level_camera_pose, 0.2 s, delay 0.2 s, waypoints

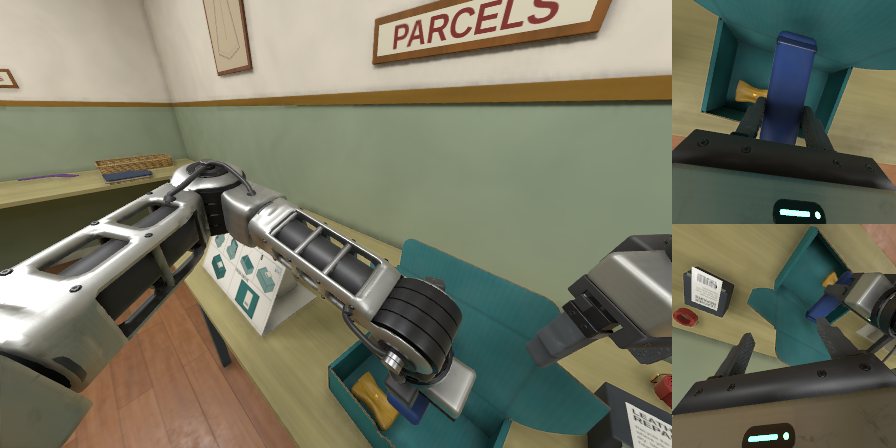R 247 206 136, 4 97 26, -100 4 0, 87. L 122 362 190, 25 93 26, 71 0 -70, 50. Base. Camera 525, 0 46 89, 100 0 0
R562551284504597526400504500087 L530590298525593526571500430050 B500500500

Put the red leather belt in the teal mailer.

R579551281506596529401504509092 L538594292527593524566500424035
